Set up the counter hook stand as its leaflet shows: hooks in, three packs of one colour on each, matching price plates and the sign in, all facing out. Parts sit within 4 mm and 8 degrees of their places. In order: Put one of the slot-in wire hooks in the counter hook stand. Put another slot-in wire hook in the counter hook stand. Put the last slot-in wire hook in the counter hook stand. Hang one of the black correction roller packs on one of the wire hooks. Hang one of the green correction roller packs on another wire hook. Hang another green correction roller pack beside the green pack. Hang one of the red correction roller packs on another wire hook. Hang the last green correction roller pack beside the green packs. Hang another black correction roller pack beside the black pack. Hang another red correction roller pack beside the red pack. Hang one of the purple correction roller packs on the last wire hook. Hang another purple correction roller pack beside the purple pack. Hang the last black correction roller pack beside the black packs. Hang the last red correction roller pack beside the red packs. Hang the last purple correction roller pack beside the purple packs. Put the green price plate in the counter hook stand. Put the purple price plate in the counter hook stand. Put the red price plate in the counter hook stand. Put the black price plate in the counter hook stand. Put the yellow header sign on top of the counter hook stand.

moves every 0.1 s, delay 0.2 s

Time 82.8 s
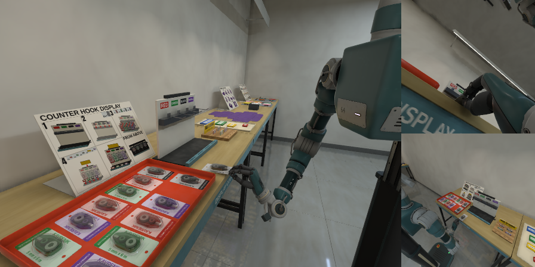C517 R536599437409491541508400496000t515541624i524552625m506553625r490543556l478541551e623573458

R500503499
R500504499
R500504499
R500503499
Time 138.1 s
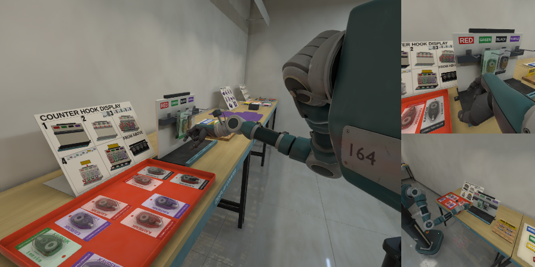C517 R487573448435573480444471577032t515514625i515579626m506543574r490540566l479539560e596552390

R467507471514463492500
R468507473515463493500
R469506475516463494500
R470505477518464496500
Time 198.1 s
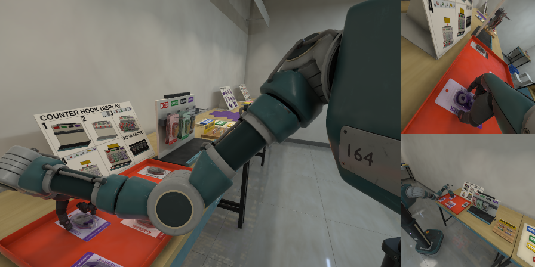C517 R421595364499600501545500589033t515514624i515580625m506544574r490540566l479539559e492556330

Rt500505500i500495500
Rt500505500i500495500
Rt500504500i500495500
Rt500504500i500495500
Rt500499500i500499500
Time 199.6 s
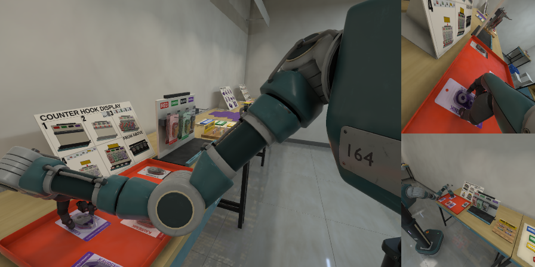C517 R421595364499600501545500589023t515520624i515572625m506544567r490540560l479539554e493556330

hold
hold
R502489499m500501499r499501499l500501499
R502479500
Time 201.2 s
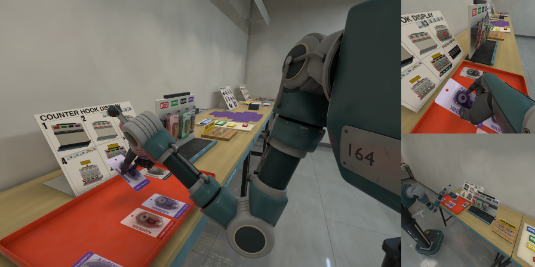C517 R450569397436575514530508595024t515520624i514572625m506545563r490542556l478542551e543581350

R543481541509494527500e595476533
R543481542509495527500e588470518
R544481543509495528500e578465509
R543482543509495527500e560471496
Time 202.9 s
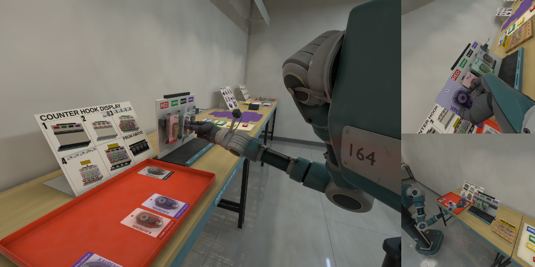C517 R489549440401489507507501600024t515520624i514572625m506545563r490542556l478542551e598567361

hold
hold
B499497498
B496491490
R500500499 B491481479
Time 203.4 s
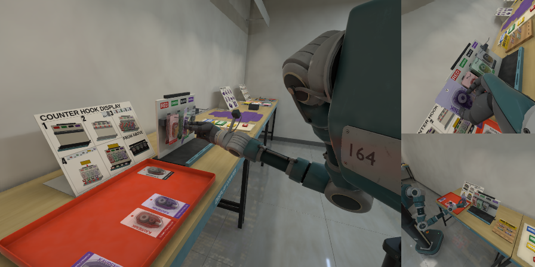C517 R489549441401489507507501600024t515520624i514572625m506545563r490542556l478542551e598567361

B485471467
B480462458
B477456451
B475452447
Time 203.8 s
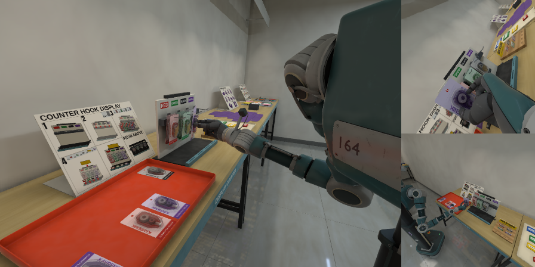C517 R504549458402490515515501599024t515520624i514572625m506545563r490542556l478542551e606567370

B475451446
B475453446
B477456450
B479461455
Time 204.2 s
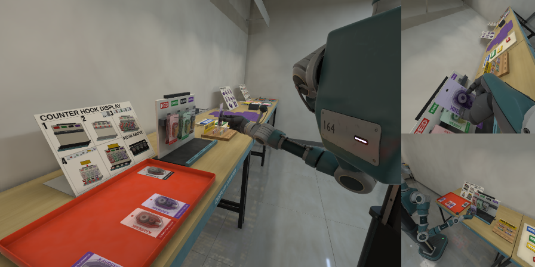C517 R536549488405490530530501595024t515520624i514572625m506545563r490542556l478542551e623567386

B484468464
B488477474
B494487485
hold
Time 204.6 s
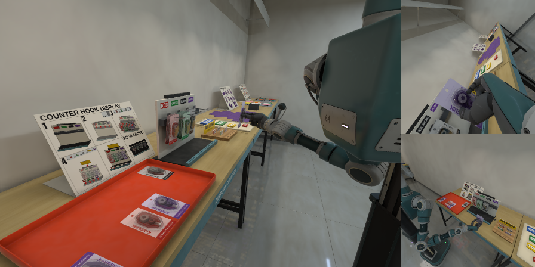C517 R562549506409489540540501591024t515520624i514572625m506545563r490542556l478542551e637567394

hold
hold
hold
hold
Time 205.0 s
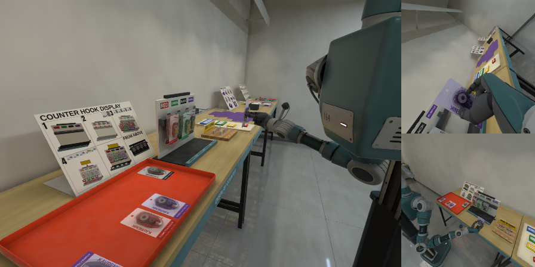C517 R564549506409489541541501591024t515520624i514572625m506545563r490542556l478542551e638567395

hold
hold
hold
R490503503498502500500
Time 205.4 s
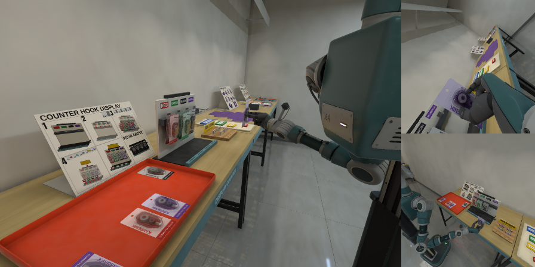C517 R564549507409489541541501591024t515520624i514572625m506545563r490542556l478542551e638567395

R479507508496504501500
R466511513494505502500
R457514517494506501500
R450514522494503500500e454518529
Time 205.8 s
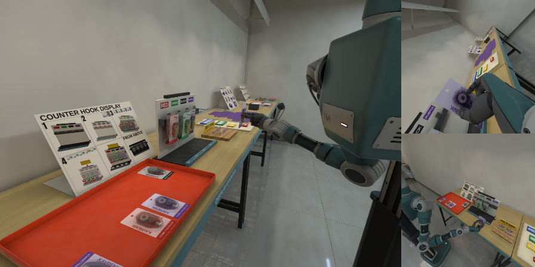C517 R557552510412490546545506589024t515520624i514572625m506545563r490542556l478542551e630572398

R446513526495500498500e459511537
R447511528501497498500e460506537
R449509527506495499500
R456506522507494499500
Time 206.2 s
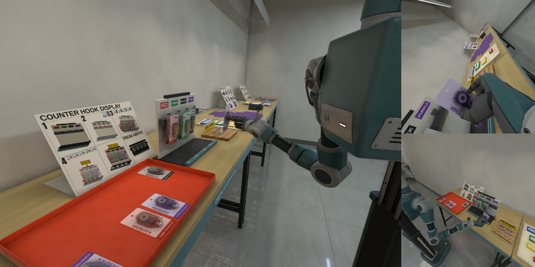C517 R535557520412494547546509588024t515520624i514572625m506545563r490542556l478542551e611578410

R465504517506495500500
R475502511504497500500
R483500507502499500500
R492498503
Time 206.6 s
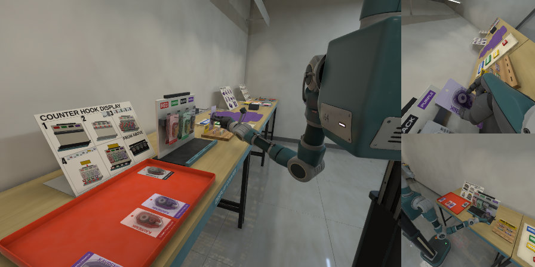C517 R519559527409490540540501592024t515520624i514572625m506545563r490542556l478542551e597578417

R498499501
hold
hold
hold
hold
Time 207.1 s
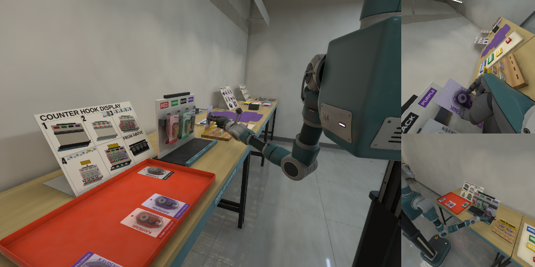C517 R517559528409490540540501592024t515520624i514572625m506545563r490542556l478542551e594578418

hold
hold
R501499498
R501498498
R501498498
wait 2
R497500500
R493502501
R491503502
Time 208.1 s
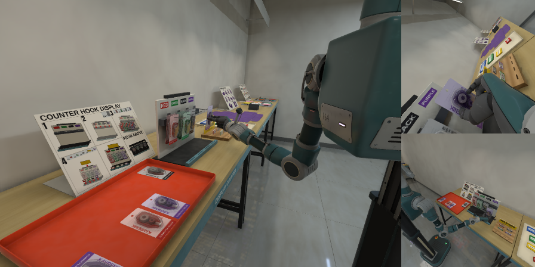C517 R517559528409490540540501592024t515520624i514572625m506545563r490542556l478542551e594578418

R493503502
R496501501
hold
hold
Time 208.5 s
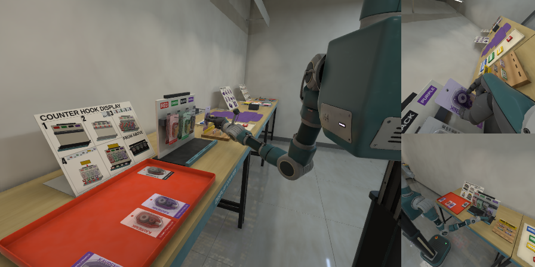C517 R513560529409490540540501592024t515520624i514572625m506545563r490542556l478542551e590578418

hold
R498501501
R493504503501501501500
R488503505
R484502507500500500500
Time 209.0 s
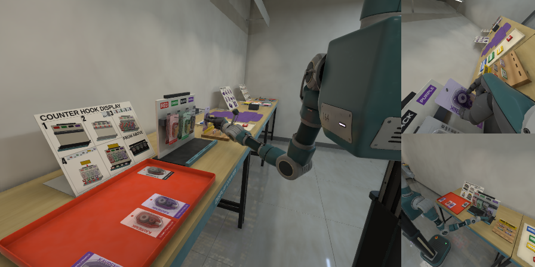C517 R513561530409490540540500592024t515520624i514572625m506545563r490542556l478542551e589578419

R481499509
R478498511
R477497510
R479498509
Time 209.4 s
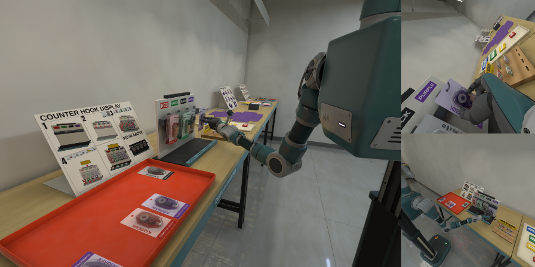C517 R504562534409489540541500591024t515520624i514572625m506545563r490542556l478542551e578577421

R486500506
R492502503
hold
hold
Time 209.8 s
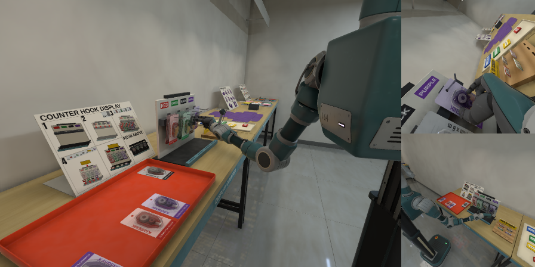C517 R497562537409489540541500591024t515520624i514572625m506545563r490542556l478542551e570574423

R501500499
hold
Rt500516497i502485497r500501500
Rt500505499i501495499r500501500
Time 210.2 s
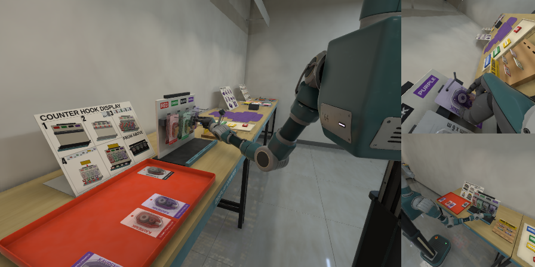C517 R497562537409489540541500591024t515520624i514572625m506545563r490542556l478542551e570574423

Rt500499500i500501500r500499500
Rt500499500i500501500r500499500
Rt500498500i500501500
Rt500498500i500502500
Rt500497500i500503500
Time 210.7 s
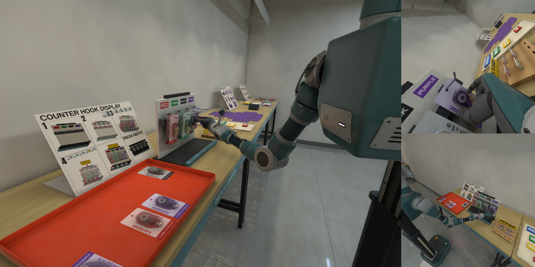C517 R497562537409489540541500591027t515518624i515575625m506545563r490542556l478542551e570574424

Rm500500501
Rt500499500m500499505r500499504l500499501
Rm500500506l501498505
Rm500500506r500499507l500498504
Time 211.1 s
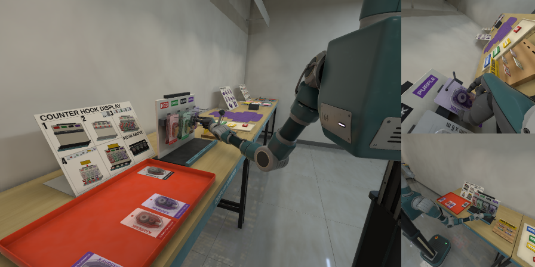C517 R497562537409489540541500591031t515515624i515577625m506544565r490541557l478542551e570574423

Rm500500506l501498506
Rm500499505r500500504
R502498498r500500502l501500504
R511499494r500500502l500500502
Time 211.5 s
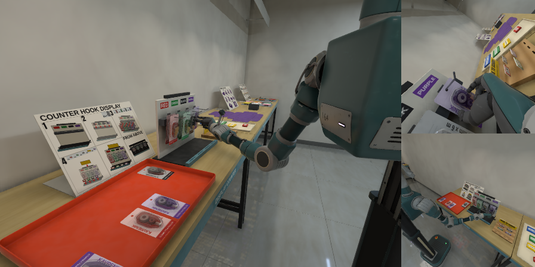C517 R497562537409489540541500591030t515515624i515578625m506544573r490540564l479539558e570574423

R522500488
R536500481
R544500476t500498500i501502500
R543501471501498498500
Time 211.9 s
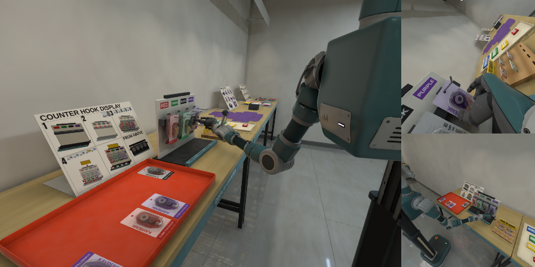C517 R503563535409489540541500591030t515515624i515578625m506543574r490540566l479539559e575576422

R534502467501496495500i500502500
R518501461502493489500e561496491
R503501456502490485500e563488500
R491501450503486481500
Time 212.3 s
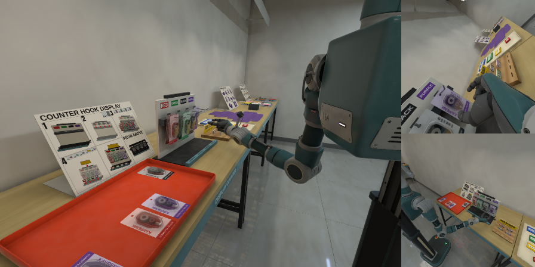C517 R519564521407496536536496593033t515514624i515580625m506543574r490540566l479539559e602579414

R484503445504484478500
R480504442505483476500
R479504441506482477500e543465531
R478504441508481479500e533465534
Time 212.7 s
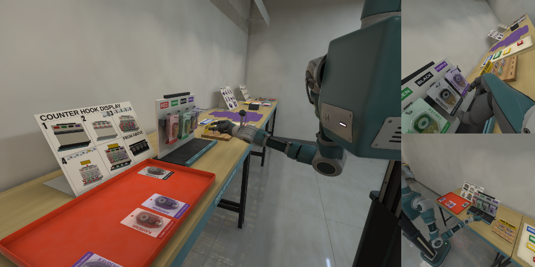C517 R515567498404523517514483598033t515514624i515580625m506543574r490540566l479539559e625569420

R477504441510481480500e522467535
R477503441512480481500e512469536
R477503441513479482500e504470537
R477504442514479484500e497473538
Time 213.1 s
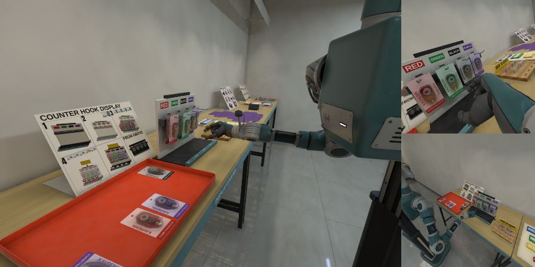C517 R508570473412548498482470594033t515514624i515580625m506543574r490540566l479539559e635557433

R477504442516478486500e489475539
R477503442517477488500e482477539
R477502442518476489500e474478539
R476503442518475490500e466479538
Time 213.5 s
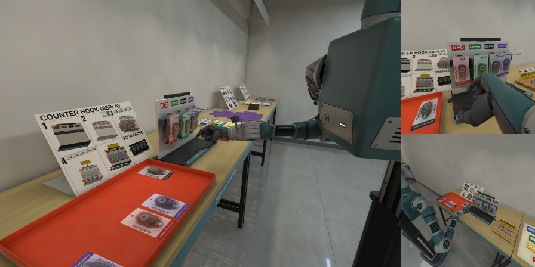C517 R500572448426566487449458575033t515514624i515580625m506543574r490540566l479539559e630547448

R476503442518475491500
R476503442518475491500
R476503442517475491500
R475503442516476492500
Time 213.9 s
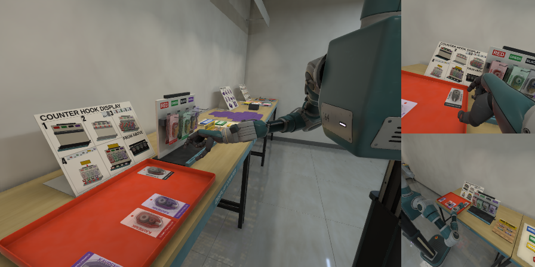C517 R493575425441579483423450539033t515514624i515580625m506543574r490540566l479539559e614541461

R474503441515476493500
R473503439515475493500
R473502439514475493500
R473502439513476493500
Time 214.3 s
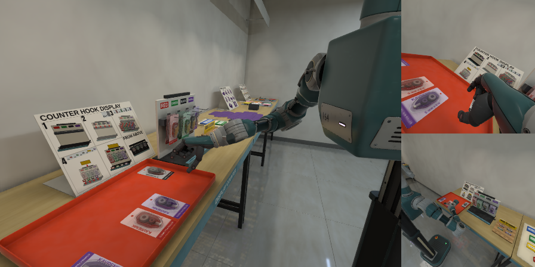C517 R484577401455588485411454499033t515514624i515580625m506543574r490540566l479539559e591545462

R472501438513476494500
R471501438513475494500e429500481
R472501438512475494500e429493477
R472501438511475494500e431488472
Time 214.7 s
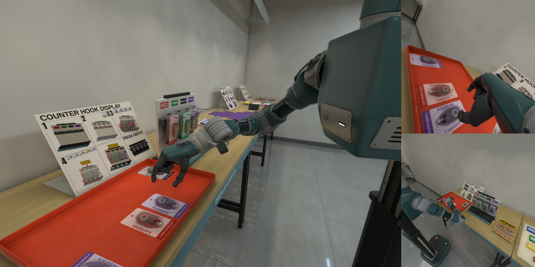C517 R474579377467594490415466461033t515514624i515580625m506543574r490540566l479539559e563548455

R472501438511475494500
R472501438511475495500
R472501438511476495500
R474501440510477495500
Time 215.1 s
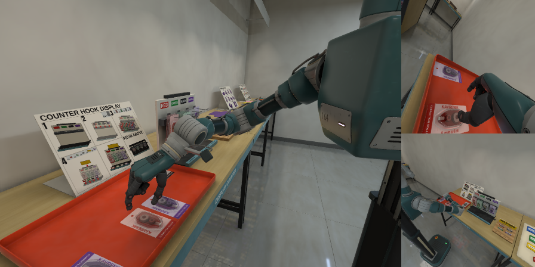C517 R464580353477597497432481429033t515514624i515580625m506543574r490540566l479539559e536543440

R476502445509479495500
R481504455507483496500
R486507465506487497500
R493512479503492499500
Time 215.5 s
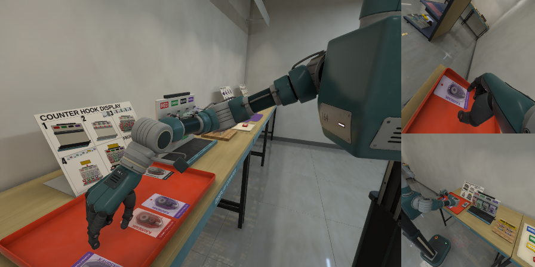C517 R454582331483598505455497411033t515514624i515580625m506543574r490540566l479539559e518535419

R497515490501496500500
R500511498
hold
hold
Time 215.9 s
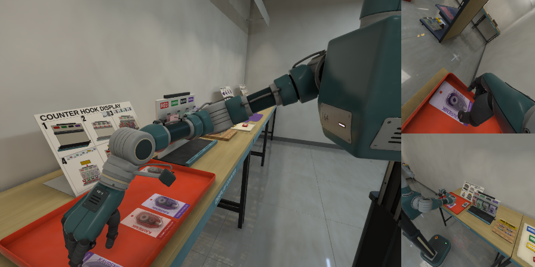C517 R452587326484598507462500407033t515514624i515580625m506543574r490540566l479539559e516535411

hold
hold
R501506499
R501512499
R501517499
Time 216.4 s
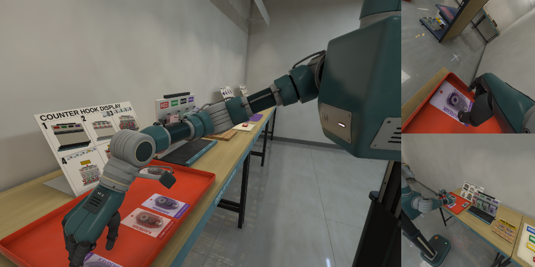C517 R452588326484598506462500407033t515514624i515580625m506543574r490540566l479539559e516536411

R500516499
R501515499
R501512500
R501507500
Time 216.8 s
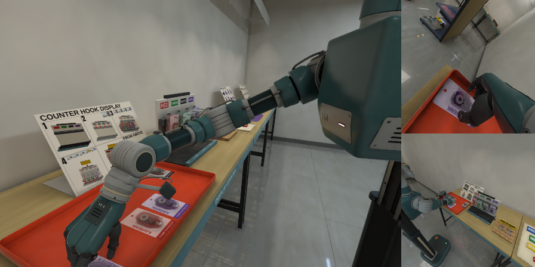C517 R452594326484598506462500407033t515514624i515580625m506543574r490540566l479539559e517539410

hold
R501500499
Rt500503500i500497500
Rt500506500i500495500
Ri500495500
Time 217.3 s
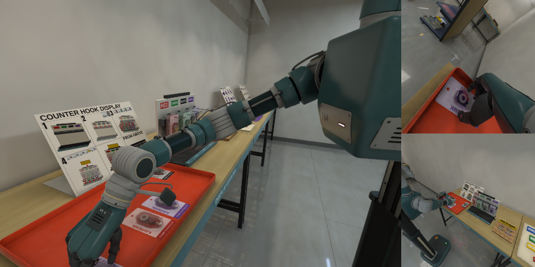C517 R452596326484598506462500407033t515514624i515580625m506543574r490540566l479539559e518539410

Rt500504500i500495500
hold
Rt501507499i501492499m500500498r500500498l500501498
Rt501509498i501491498m500500497r500500497l501500497
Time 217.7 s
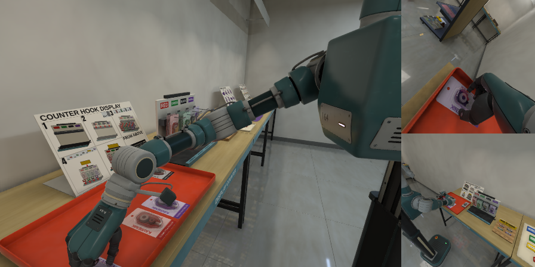C517 R452596326484598506462500407026t515518624i515575626m506543574r490540566l479539559e518539410

Rt500512498i501489498m500500497l501500497
Rt500512498i501488498m500500497r500500497l501500498
Rt500513498i501487498m500500497r500500497l500501498
Rt501515497i502486497m500500497l500501498
Rt502516497i502484497m500500497r500501498l500501498
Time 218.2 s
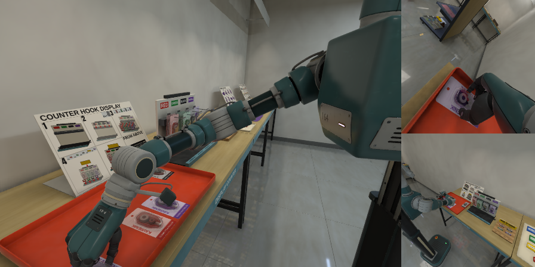C517 R452596326484598506462500407024t515520624i515573625m506543570r490540562l479539556e518539410

Rt502518496i502483496m500500497r500501498l500501498
hold
R501500500t501520496i502481496m500501498r499501498l500501498
Rt502521495i503480495m500501498
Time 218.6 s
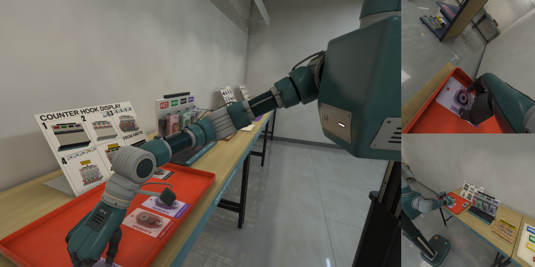C517 R452596326484598506462500407023t515520624i515573625m506544566r490541559l479541553e518539410

hold
Rm500501498r500501498l500500499
hold
R501495499e497495501
R501486499
R502476503500501500500
R505472509498504501500
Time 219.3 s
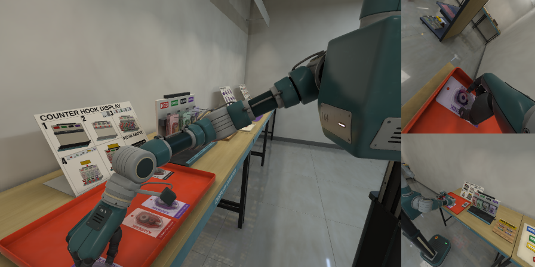C517 R452595326484598506462500407024t515521624i516573625m506545563r490543556l478541551e517538410

R509474521495507502500
R515481533491511503500
R520487546488514503500
R525490554486517504500
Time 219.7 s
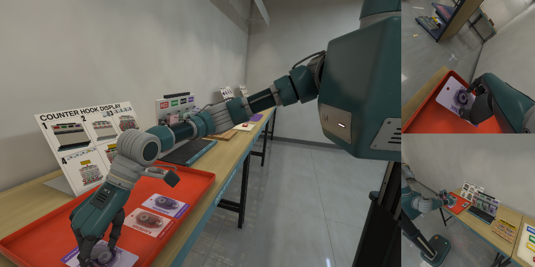C517 R454585332482598503456495410024t515521624i516573625m506545563r490543556l478541551e521537422

R527489558485519504500
R528489559485520504500
R528489559484521505500
R528490559484521505500
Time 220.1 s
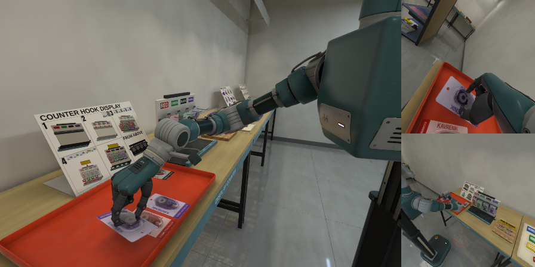C517 R463580354477596487436475427024t515521624i516573625m506545563r490543556l478541551e542543446

R528490558485520505500
R527490558485520505500
R526491558485522505500
R525491557486523506500
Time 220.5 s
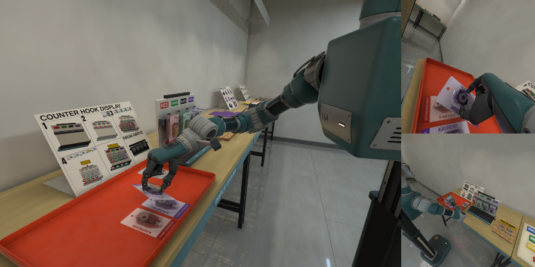C517 R473575378465590474421457456024t515521624i516573625m506545563r490543556l478541551e571545460

R523491554487523506500e564498502
R521492551488523506500
R519492550489524507500
R519493552489526507500
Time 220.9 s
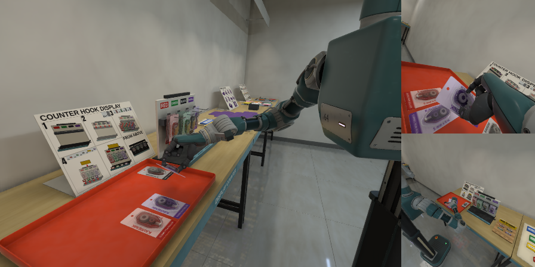C517 R482570401450581470416446492023t515521624i516573625m506545563r490543556l478541551e598544463

R520493555488528507500
R522493558487528508500
R523495559487528509500
R524496559487526510500
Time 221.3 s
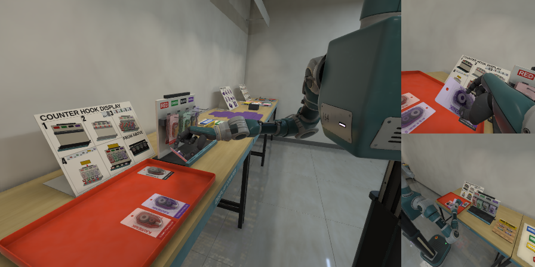C517 R488566422434571477426440530023t515521624i516572625m506545563r490543556l478541551e619554448

R524498559486524510500e519523450
R525499560485522512500e512519456
R525499560485521513500
R526501559485520514500
